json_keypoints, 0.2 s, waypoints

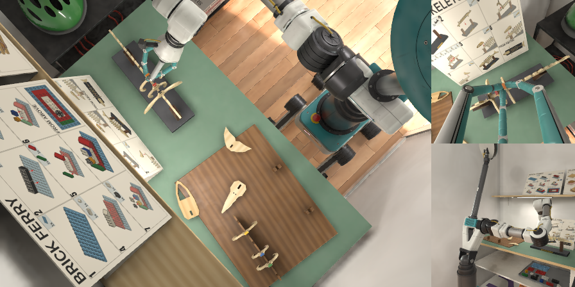R 533 -505 186, 52 -12 -85, -78 -48 -41, 3, tips 0 -5 199, 10 5 200, -6 3 199. Base. Camera 624 -103 1468, -8 -9 -99, -73 68 0
{"arm": {"points": [470.2, -490.8, 288.0, 541.5, -500.0, 191.2, 523.7, -510.9, 181.8], "thumb": [0.0, -5.5, 199.0], "index": [10.3, 5.5, 200.1], "middle": [-5.8, 2.6, 198.6]}, "base": [0.0, 0.0, 0.000]}

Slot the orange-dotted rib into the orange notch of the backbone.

{"arm": {"points": [469.8, -491.9, 269.5, 540.2, -500.5, 172.2, 524.7, -509.9, 163.8], "thumb": [0.0, -0.3, 197.2], "index": [1.1, -2.0, 196.2], "middle": [-0.5, 0.2, 196.7]}, "base": [0.2, 0.9, 0.000]}
